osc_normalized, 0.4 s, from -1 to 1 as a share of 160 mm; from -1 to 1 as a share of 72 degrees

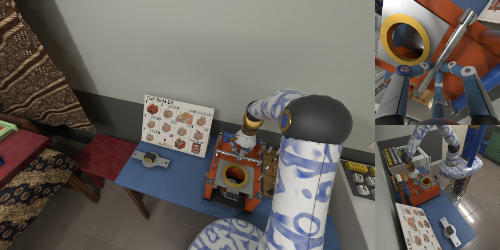R 496 80 959, -11 1 -99, 99 0 -11, 14, tips 0 -18 146, 11 9 143, -10 9 144. Base. Camera 17 176 1605, 66 21 -72, 31 -95 0

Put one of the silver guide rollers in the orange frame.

[0.000, 0.001, -0.059, 0.000, 0.000, 0.000, 0.99, 0.000, 0.000, 0.000, 0.000, 0.000, 0.000, 0.000, 0.000, 0.000, 0.000, 0.000, 0.000]
